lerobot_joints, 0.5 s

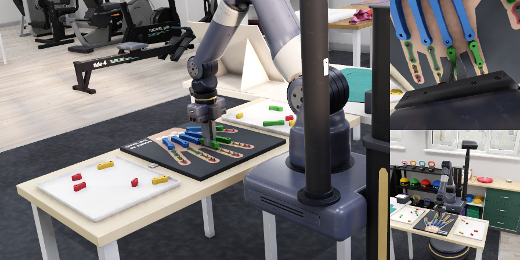R joints -5 36 105 0 39 3, 436 34 834, 0 0 -100, 3 -100 0, 10. Torso joints 470. Base. Camera -728 968 1375, 75 -57 -32, -63 -77 -10
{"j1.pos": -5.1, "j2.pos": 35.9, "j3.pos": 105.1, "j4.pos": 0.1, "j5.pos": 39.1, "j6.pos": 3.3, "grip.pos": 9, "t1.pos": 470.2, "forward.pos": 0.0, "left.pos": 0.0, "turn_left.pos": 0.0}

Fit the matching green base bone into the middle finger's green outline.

{"j1.pos": -5.1, "j2.pos": 37.0, "j3.pos": 105.2, "j4.pos": 0.1, "j5.pos": 37.8, "j6.pos": 3.3, "grip.pos": 0, "t1.pos": 470.1, "forward.pos": 0.2, "left.pos": -0.2, "turn_left.pos": 0.0}
